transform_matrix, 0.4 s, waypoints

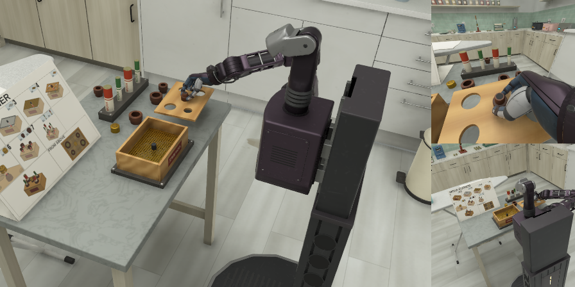R 480 -274 95, 36 56 -75, 84 -55 -1, 13, tips 13 21 104, 12 57 105, 5 37 56, -8 34 50, -18 33 45. Base. Camera -91 988 996, 26 -73 -63, -93 -37 5
matrix: 0.412 0.838 0.359 0.480 0.625 -0.546 0.558 -0.274 0.663 -0.006 -0.748 0.095; gripper: 0.013; thumb: 0.013 0.021 0.104; index: 0.012 0.057 0.105; middle: 0.005 0.037 0.056; ring: -0.008 0.034 0.050; little: -0.018 0.033 0.045
base: 0.000 0.000 0.000

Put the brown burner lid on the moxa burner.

matrix: 0.421 0.830 0.366 0.478 0.618 -0.558 0.553 -0.191 0.664 -0.006 -0.748 0.145; gripper: 0.000; thumb: 0.015 0.039 0.099; index: 0.015 0.039 0.100; middle: 0.005 0.037 0.053; ring: -0.008 0.035 0.048; little: -0.018 0.034 0.043
